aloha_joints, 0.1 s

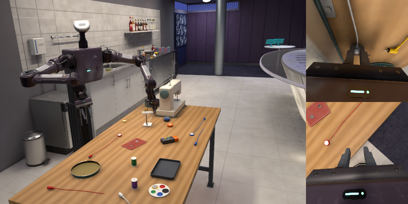R joints 23 78 -37 133 -71 -41 -20, 407 -302 966, 44 -10 -89, -47 -87 -14, 34. L joints 78 46 -116 79 -72 -19 -133, 453 404 817, -7 41 -91, -99 -17 0, 13. Torso joints 802. Base. Camera 1716 -1292 1531, -58 76 -29, 80 60 -3
[1.357, 0.796, -2.025, 1.371, -1.258, -0.334, -2.313, 0.12, 0.394, 1.356, -0.649, 2.321, -1.234, -0.716, -0.342, 0.31, 0.802, 0.000, 0.000, 0.000]

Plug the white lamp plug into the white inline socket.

[1.377, 0.809, -2.011, 1.439, -1.308, -0.344, -2.252, 0.00, 0.393, 1.358, -0.649, 2.322, -1.232, -0.715, -0.343, 0.31, 0.802, 0.000, 0.000, 0.000]
